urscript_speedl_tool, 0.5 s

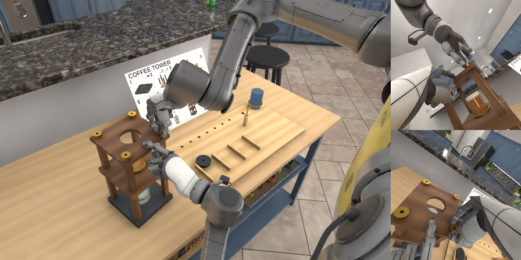R -85 515 596, -1 100 -2, -56 1 83, 14, tips 16 35 134, 26 66 135, 6 66 134, -11 43 64. L -105 584 524, -75 49 44, 43 87 -24, 0, tips 27 -85 102, 31 -118 131, 5 -44 70, -11 -40 63. Base. Camera 836, 2 65 76, 100 -2 0

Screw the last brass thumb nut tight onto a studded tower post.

speedl(in_tool([0.004, 0.001, 0.002, -0.01, 0.00, 0.47]), a=5) # right
rq_move(211) # right
set_thumb([-0.003, -0.044, 0.015]) # right
set_index([0.005, 0.022, 0.006]) # right
set_middle([0.000, 0.015, 0.005]) # right
set_ring([0.000, 0.000, 0.004]) # right
speedl(in_tool([-0.002, 0.000, -0.001, 0.00, 0.00, 0.00]), a=5) # left
rq_move(255) # left
set_thumb([0.000, 0.000, 0.000]) # left
set_index([0.000, 0.000, 0.000]) # left
set_middle([0.000, 0.000, 0.000]) # left
set_ring([0.000, 0.000, 0.000]) # left
set_base([0.000, 0.000, 0.000])
